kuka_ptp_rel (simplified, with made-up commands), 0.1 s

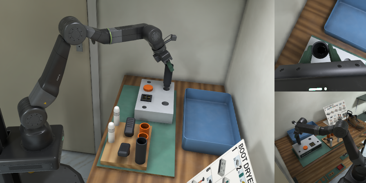R joints -20 38 52 -4 59 7, 742 172 1016, 50 13 -86, 25 -97 0, 43. Torso joints 300. Base. Camera 394 -1035 1673, 13 82 -55, 99 -12 5

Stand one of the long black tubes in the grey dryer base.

PTP_REL {A1 -0.03, A2 0.05, A3 0.41, A4 -0.04, A5 -0.45, A6 0.07}
GRIP(34.3)
